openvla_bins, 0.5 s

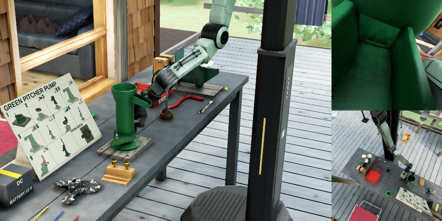R -137 64 2211, -18 96 22, -69 -28 66, 12, tips 22 34 128, 23 78 130, 8 52 88, -13 48 78. Base. Camera 1761, 1 -92 -38

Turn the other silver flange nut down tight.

128 127 127 128 66 102 23 128 129 128 128 128 128 128 128 128 128 128 129 128 128 128
